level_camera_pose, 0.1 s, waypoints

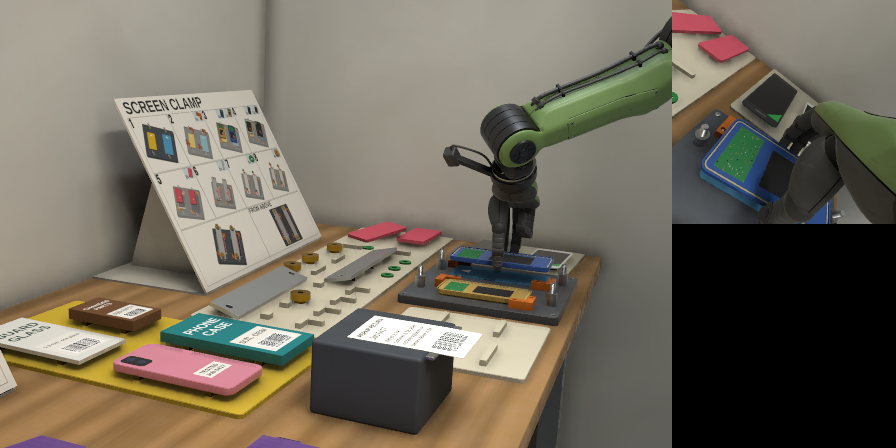R 268 298 1260, 1 100 2, 37 -2 93, 68, tips 15 4 124, 24 87 125, 6 87 125, -10 44 55. Base. Camera 345, 1 20 98, 100 -4 0
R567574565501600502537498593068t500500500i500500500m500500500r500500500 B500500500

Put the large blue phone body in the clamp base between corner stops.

R567576565501600502537498593053t500512500i500494500m500494499
